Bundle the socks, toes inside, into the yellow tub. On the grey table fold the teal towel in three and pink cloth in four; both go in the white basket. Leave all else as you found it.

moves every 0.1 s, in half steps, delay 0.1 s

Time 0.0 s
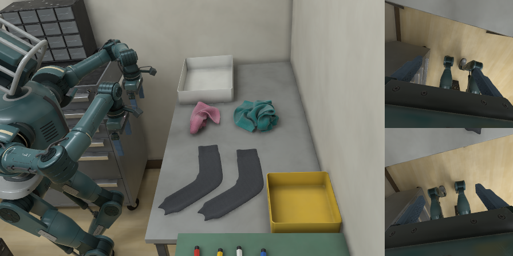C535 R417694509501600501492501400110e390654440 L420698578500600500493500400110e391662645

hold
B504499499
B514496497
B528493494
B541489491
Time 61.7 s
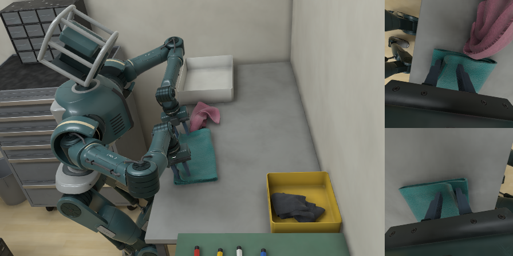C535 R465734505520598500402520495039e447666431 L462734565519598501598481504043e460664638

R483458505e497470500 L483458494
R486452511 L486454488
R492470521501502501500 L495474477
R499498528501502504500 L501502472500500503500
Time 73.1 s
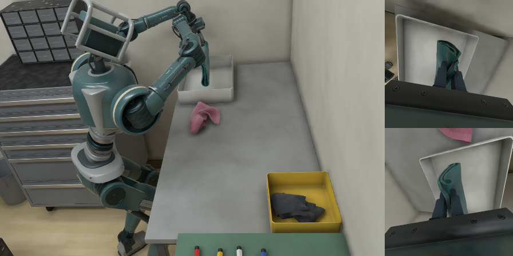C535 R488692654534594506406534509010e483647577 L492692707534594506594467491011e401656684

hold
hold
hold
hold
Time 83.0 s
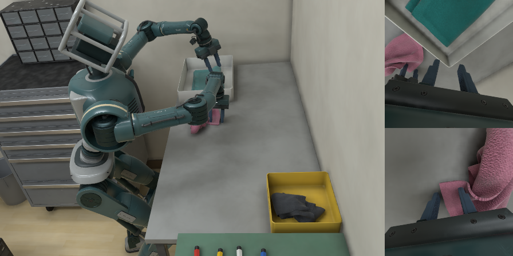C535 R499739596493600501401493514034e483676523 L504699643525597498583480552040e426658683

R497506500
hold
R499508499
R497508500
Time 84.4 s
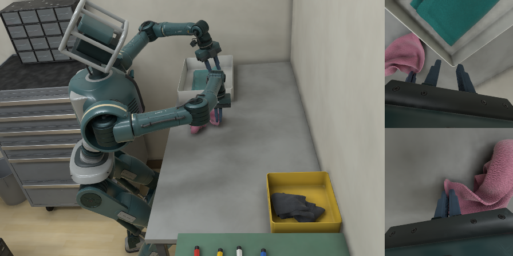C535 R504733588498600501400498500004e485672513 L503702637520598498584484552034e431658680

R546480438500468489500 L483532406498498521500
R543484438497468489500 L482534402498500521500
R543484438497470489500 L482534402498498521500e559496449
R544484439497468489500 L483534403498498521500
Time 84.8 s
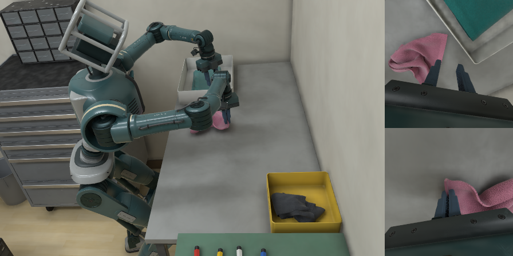C535 R513729575507600501403507477003e486668501 L499708618506600497585497553034e443658671

R546488435497466489500 L485534418498498518500
R549492432496466487500 L488536440500500511500
R546494438496468487500 L491534464500500506500
R535496450496474490500 L496526482499500501500
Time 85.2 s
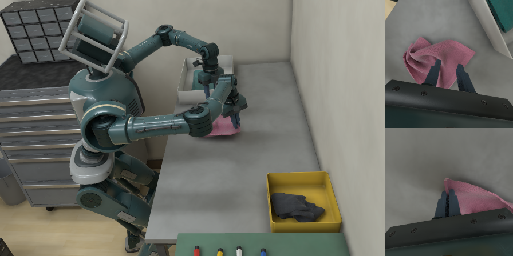C535 R523726562515599502412515455003e485667490 L496716602494600497584506554034e452660663

R522500468496484493500 L499516493
R510500485497492497500
hold
L500500500
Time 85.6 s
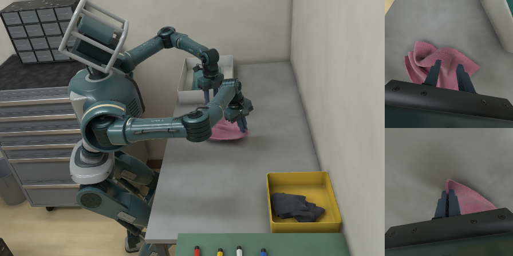C535 R527726556519598502418517446003e485667487 L496719601494600496584507554034e452661662

hold
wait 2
L513506507500508500506
L529512516500516500500
L549520528500524500500
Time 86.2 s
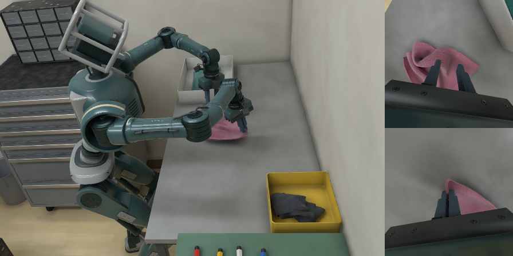C535 R527726556519598502418517446003e485667487 L499720602494600496586507550040e453662662

L563528532500530500500
L574544521500536500500
L578556504501540499500
L568558493501536499500
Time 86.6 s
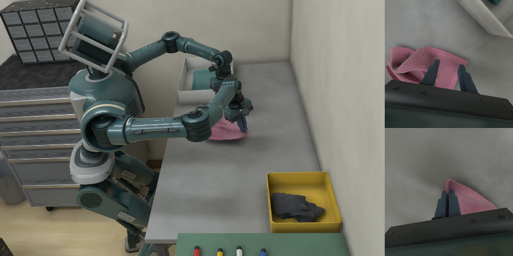C535 R527726556519598502418517446003e485667487 L513728606493600498596507527040e458667655

L551554490499528499500
L530546494499516499500
L511536497
L503526500
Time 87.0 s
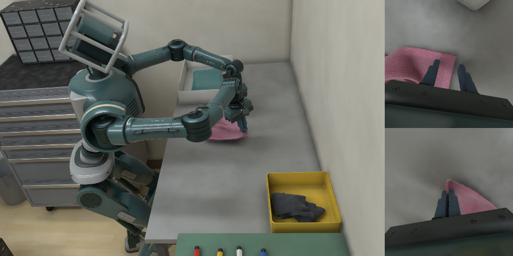C535 R527726556519598502418517446003e485667487 L520737605493600499599507514040e462673648

L499520499
hold
hold
L500504500
L500504500500500500460
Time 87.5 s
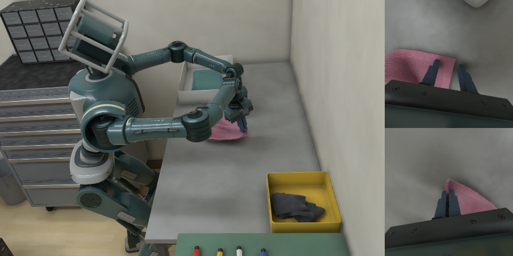C535 R527726556519598502418517446003e485667487 L520740605493600499599507514040e462674648

L499504499
L497506500
L497506500
L497508500
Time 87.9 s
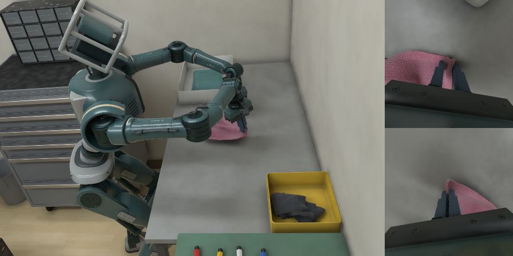C535 R527726556519598502418517446003e485667487 L520740605493600499599507514012e462674648

L497508500
L497510500
L496510501
hold
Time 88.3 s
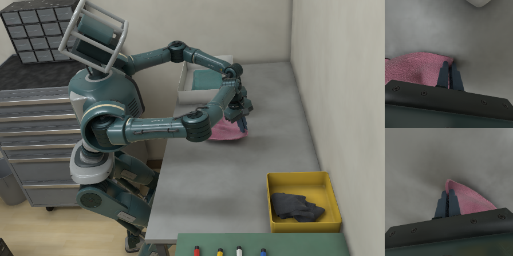C535 R527726556519598502418517446003e485667487 L519740604493600499599507514004e462674649

L496510501
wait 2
R500486500501502499500 L496490501
R500468500 L496466501501500499500
R497444500501506499500 L497430503502500493500
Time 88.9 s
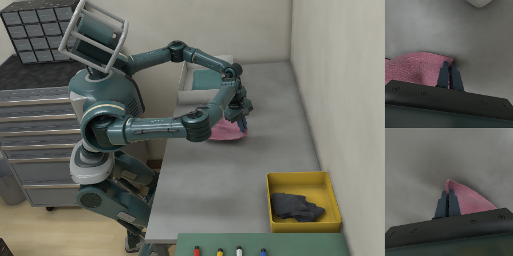C535 R527724556520598502417518447003e484665486 L519738605493600499599507514004e461672650

R496426498503510497500 L496404504502500490500e488446519
R493412498504516496500 L496386504502500487500e482436522
R492404497504518496500 L493378504502500484500e478432521
R490400495504520496500 L491374505503500483500e475438521
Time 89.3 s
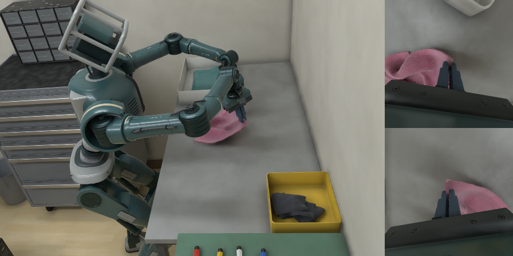C535 R526708556522598503413521454003e483657485 L518718605501600500599499514004e458660654

R490400495506522495500 L491376508503500483500e473440518
R490400495509524495500 L491374508503500480500e473442515
R489404497509524495500 L490378507502500479500e471446513
R490408495507524496500 L490386507502500479500
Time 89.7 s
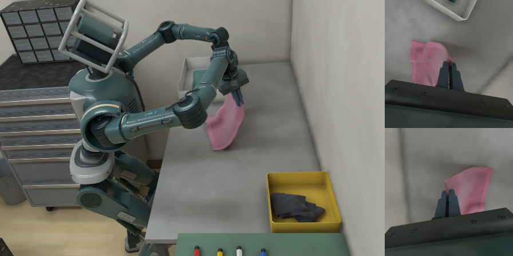C535 R524687554526597504408526470003e480648484 L516692607515599502598485514004e452648657

R490420495507524496500 L491400508503500480500
R494440497504520496500 L493424507505500485500
R494458497503514497500 L496446504503500489500
R497478497 L498474504
